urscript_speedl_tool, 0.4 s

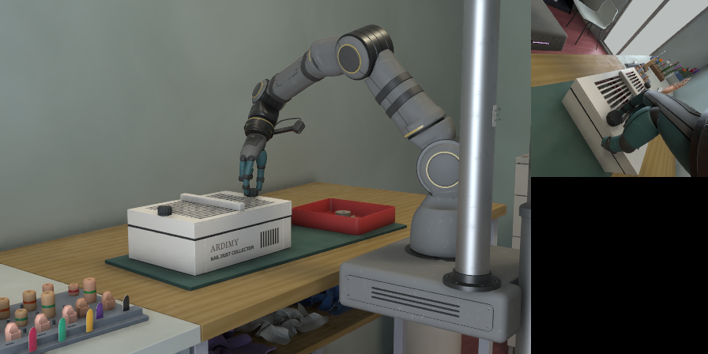R -28 262 1526, 0 100 0, -45 0 -89, 28, tips 12 12 104, 12 69 106, 6 37 62. Base. Camera 385, 0 15 99, 100 1 0

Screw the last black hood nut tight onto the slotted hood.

speedl(in_tool([-0.007, -0.003, 0.000, 0.00, 0.00, 0.00]), a=5)
rq_move(214)
set_thumb([0.000, 0.000, 0.000])
set_index([0.001, -0.004, -0.001])
set_middle([0.000, 0.000, 0.000])
set_base([0.000, 0.000, 0.000])
